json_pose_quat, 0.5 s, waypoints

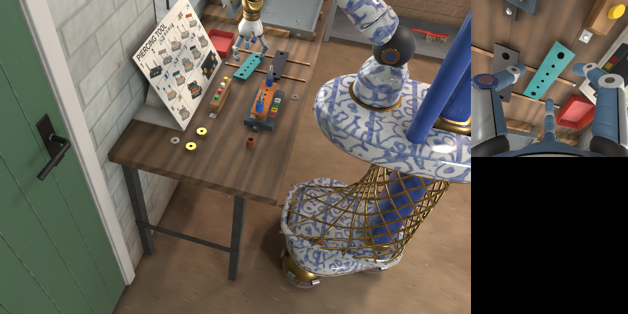R 515 -218 858, -1 2 -100, 99 -13 -2, 84, tips 0 -50 147, 43 25 147, -44 25 146. Base. Camera 231 1048 1745, 15 -64 -75, -96 -29 5
{"arm": {"position": [0.515, -0.218, 0.858], "rotation": [0.011, -0.751, -0.660, 0.000], "gripper": 0.084, "thumb": [0.000, -0.050, 0.147], "index": [0.043, 0.025, 0.147], "middle": [-0.044, 0.025, 0.146]}, "base": [0.000, 0.000, 0.000]}

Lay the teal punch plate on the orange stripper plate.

{"arm": {"position": [0.528, -0.259, 0.810], "rotation": [0.013, -0.765, -0.644, 0.003], "gripper": 0.085}}
